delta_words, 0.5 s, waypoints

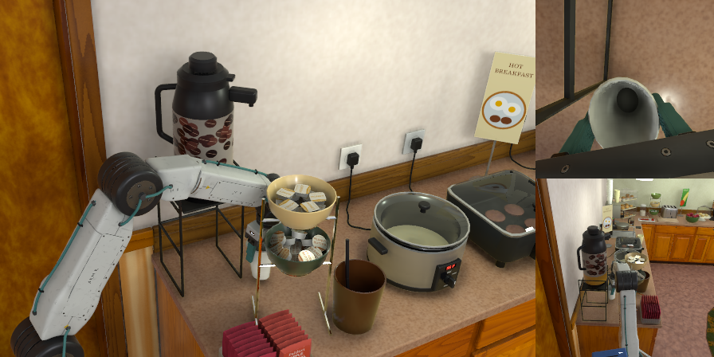R 30 1123 1406, -14 98 13, 68 0 73, 70. Camera 1224, 3 53 85, 100 -5 0

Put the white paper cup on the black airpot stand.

R left 5 up 1 away 11 tipaway 3 ccw 10 tipleft 4 close 2
